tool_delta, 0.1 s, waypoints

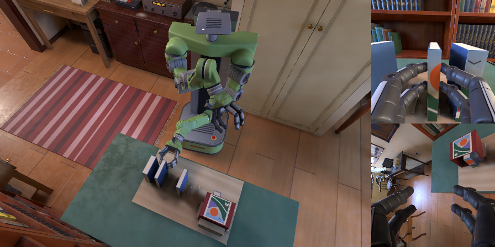R 177 765 465, 41 63 -66, -68 69 23, 64, tips 18 -40 147, 18 40 147, -18 40 147, -18 -40 147. L -119 1091 427, -38 0 -92, -92 0 38, 13, tips 18 16 145, 18 -14 145, -18 -14 145, -18 15 145. Base. Camera 1199, -1 85 53, 100 1 0

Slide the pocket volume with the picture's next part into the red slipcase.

R500500500500500500501t500500500i500501500m500501500r500500500 L508500487500502501487t500475487i500535478m500536478r500464477 B500500500
